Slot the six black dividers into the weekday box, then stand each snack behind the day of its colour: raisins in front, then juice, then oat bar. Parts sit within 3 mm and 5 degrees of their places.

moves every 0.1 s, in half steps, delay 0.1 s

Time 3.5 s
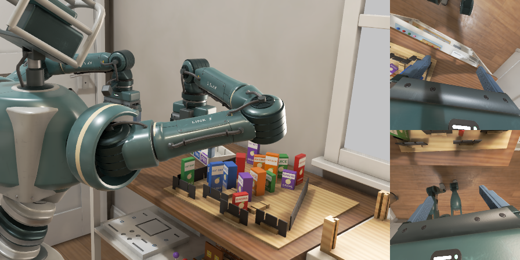C517 R501603541500600500581500442110e537560475 L446606592500600500419500558110e376562615

hold
B500501498
B500503492
B501507484
B501510476
B501514469
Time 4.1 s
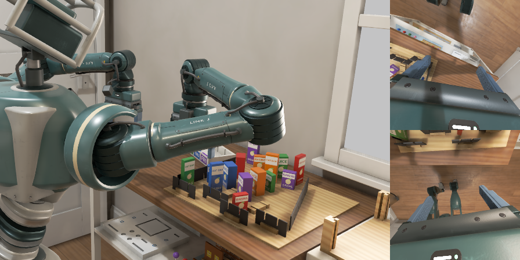C517 R502603539499600500580500439110e534560471 L448606592500600500421500561110e379562618

B501517461
B502520454
B503523448
B503525441
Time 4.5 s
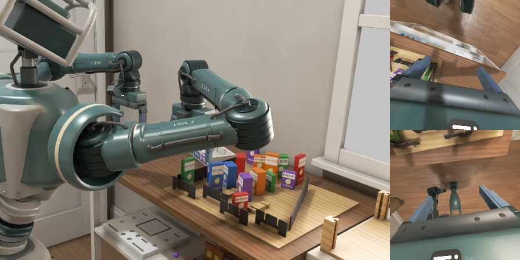C517 R500603532499600500572500430110e523560460 L454606591500600500429500570110e390562626

B504527435
B504529431
B504532427
B504533423
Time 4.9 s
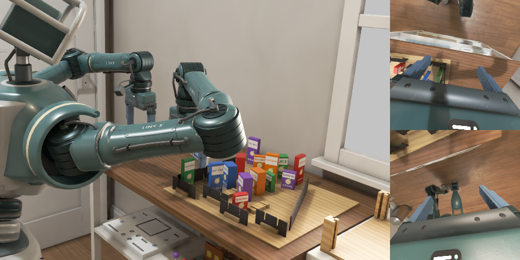C517 R498603524499600500559501419110e510560450 L462606590499600500441500581110e403562634

B505534420
B505535418
B505536416
B505536416
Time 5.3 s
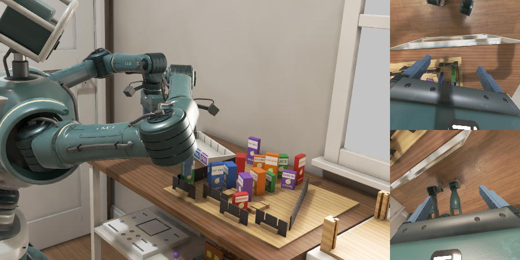C517 R491603511500600500535501406110e479560435 L474606584499600500465500594110e431562643

B505536416
B505536417
B505535418
B505534421
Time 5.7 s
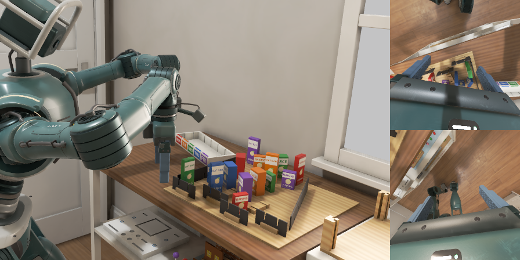C517 R481603501500600500511500401110e451560430 L483606576499600500489500599110e456562644

B505533424
B504531428
B504529432
B504527437
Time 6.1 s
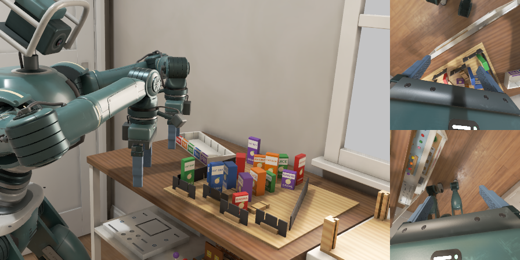C517 R471603495500600500488500401110e427560432 L489606568499600500512500599110e478562639

B503524443
B502521449
B502519456
B502516464
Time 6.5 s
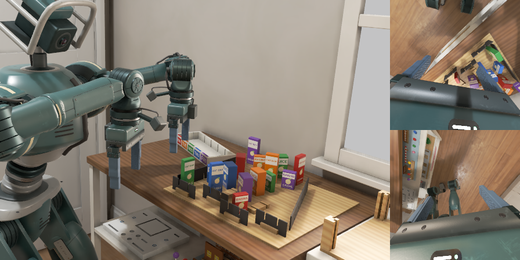C517 R462603491500600501472500404110e410560437 L493606560499600500528500596110e493562633

B501513471
B501509478
B500506486
B500502494
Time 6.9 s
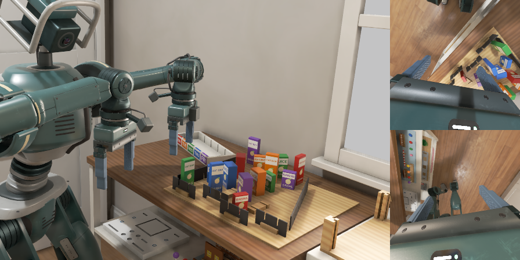C517 R459603490500600500465500406110e403560439 L494606557499600500535500594110e498562630

hold
hold
hold
hold
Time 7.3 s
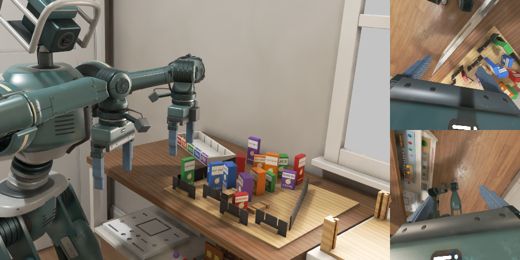C517 R458603490500600501464500407110e402560440 L494606556500600500536500593110e499562630

L518512515500506500460
L538524531500514500460
L555538548500524500460
L565544555500532500460
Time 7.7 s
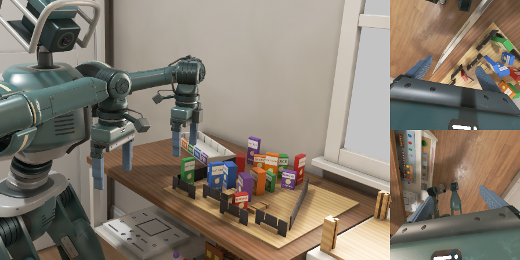C517 R458603490500600501464500407110e402560440 L498609559499600500541500591099e499564633

L568548559500536500460
L566550558501538498460
L560554551501536498460
L552560544501532498460
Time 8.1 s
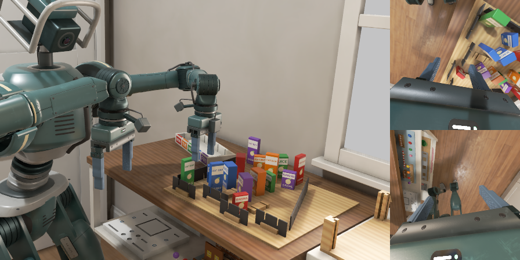C517 R458603490500600501464500407110e402560440 L513620573500600500565500576059e496573646

L541570534501520498466
L529574525
L516564514e497518508
L507550505
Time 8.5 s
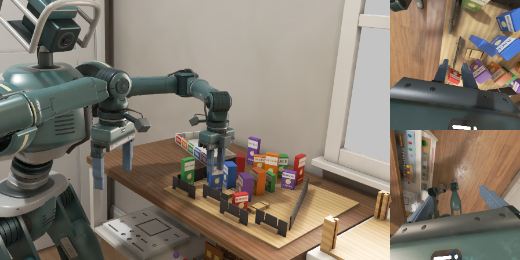C517 R458603490500600501464500407110e402560440 L521633579500600500574500567027e495578649

L502526501
hold
L500500500
hold
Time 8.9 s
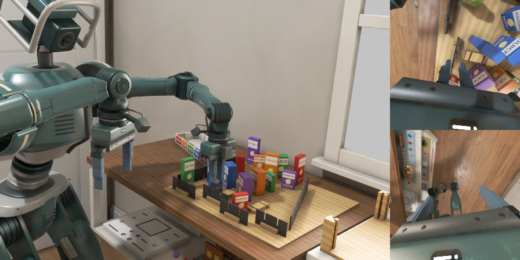C517 R458603490500600500464500407110e402560440 L522640580500600500574500568020e495580649

hold
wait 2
L498524499
L498548499
L500556500
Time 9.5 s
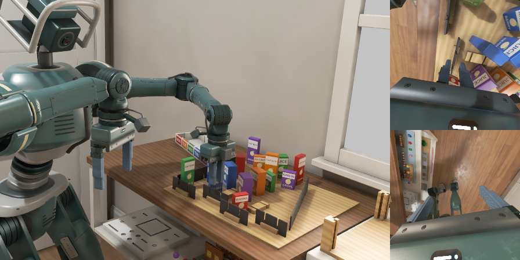C517 R458603490500600500464500407110e402560440 L521644580500600500574500568020e495581649

L500548500
L500528500
hold
hold
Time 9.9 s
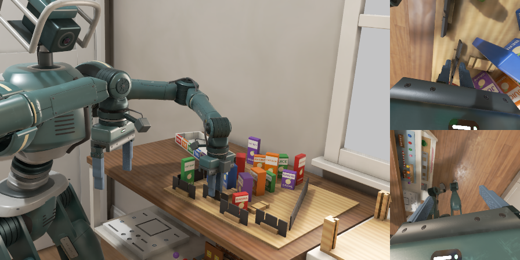C517 R458603490500600500464500407110e402560440 L521652579500600500574500568020e495585649

L500500500500500500479
hold
hold
hold
hold
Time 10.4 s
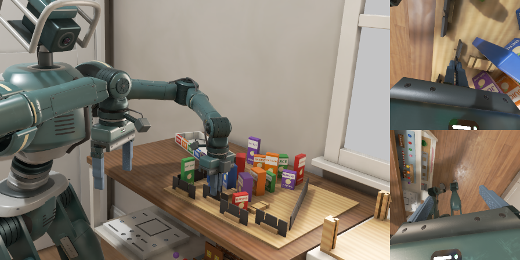C517 R458603490500600500464500407110e402560440 L521652579500600500574500568003e495585649

hold
L500474500
L500446500
L500422500
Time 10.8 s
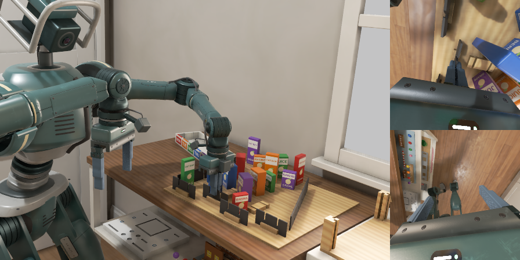C517 R458603490500600500464500407110e402560440 L522648579500600500574500568003e495583649

L498416499
L499412502
L499412508
L501418526
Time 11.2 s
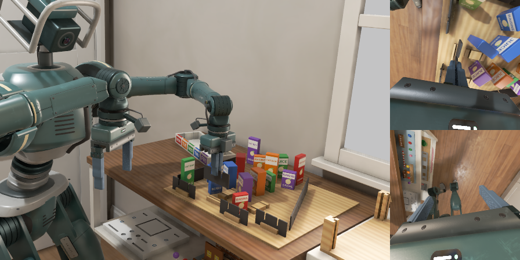C517 R458603490500600500464500407110e402560440 L521632580501600500574500568003e495578650

L503432546500498500500
L503458563499484502500e475484546
L501484573499470502500e467492556
L504508584500464500500e461500560
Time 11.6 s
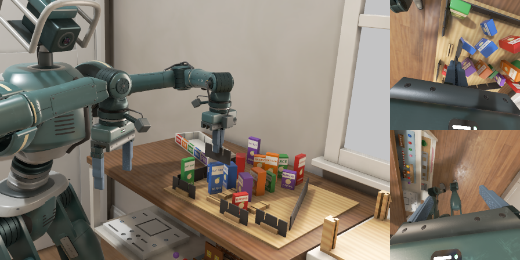C517 R458603490500600501464500407110e402560440 L522618590500600500568500573003e490572659

L503518592500462500500e456512563
L503524597502462501500e449512565
L503526597502464501500
L504524595500464500500
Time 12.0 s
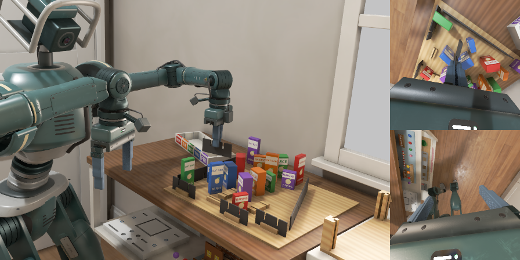C517 R458603490500600501464500407110e402560440 L522621608500600500548500588003e482574670

L503524597500462500500
L503524597500462500500
L504522595500462500500
L504522595502464501500
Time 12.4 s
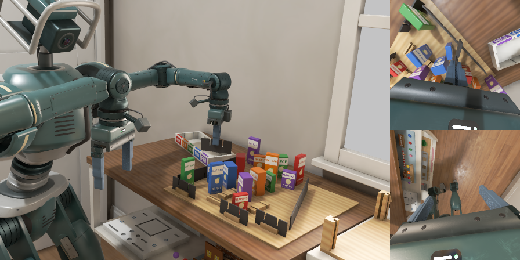C517 R458603490500600501464500407110e402560440 L523626628500600500523500597003e470577681

L501524596502464501500
L503524597500462500500
L503524597501462498500
L503522597501464498500
